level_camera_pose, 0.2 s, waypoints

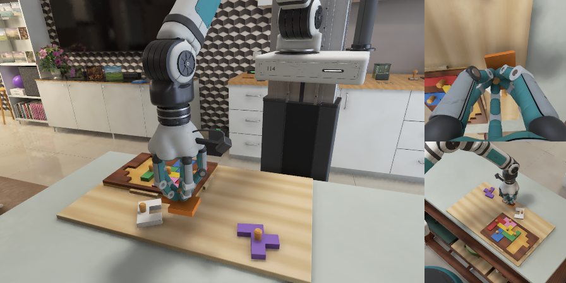R -74 294 450, -1 100 0, -98 -1 -18, 9, tips 0 -12 147, 12 -4 146, 8 11 147, -7 10 147, -11 -3 147. Camera 376, -1 38 92, 100 3 0
R481573362499600500402499482009t500500500i500500500m500500500r500500500l500500500

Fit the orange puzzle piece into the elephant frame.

R474570376499600499412499452000t500514492i482505489m488483488r512483487l518506488
